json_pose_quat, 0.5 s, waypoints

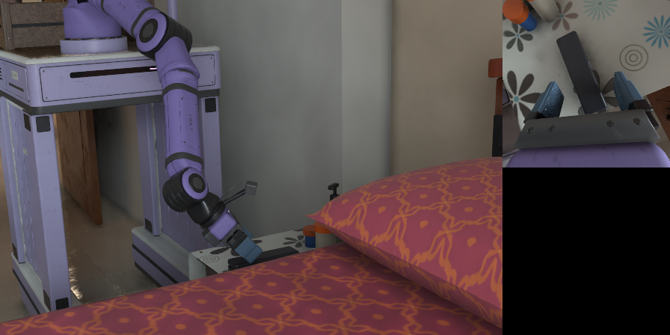R 989 11 64, 19 66 -73, 96 -28 -1, 84. Camera 2256 -656 584, -86 46 -23, 48 88 -3
{"arm": {"position": [0.989, 0.011, 0.064], "rotation": [0.224, -0.746, -0.556, -0.291], "gripper": 0.084}}

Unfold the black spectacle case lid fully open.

{"arm": {"position": [0.972, 0.005, 0.048], "rotation": [0.243, -0.708, -0.605, -0.273], "gripper": 0.069}}
